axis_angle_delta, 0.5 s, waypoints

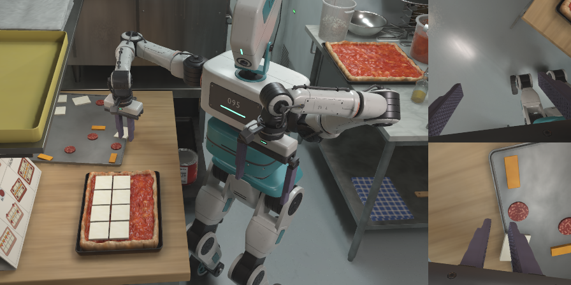R 268 -380 56, -11 -9 -99, 34 -94 4, 30. L 406 287 303, 0 0 -100, 0 -100 0, 128. Base. Camera 1241 739 1114, -65 -48 -59, -63 77 7

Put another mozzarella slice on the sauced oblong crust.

right position: 0.0 0.0 0.0; gripper: 2.4
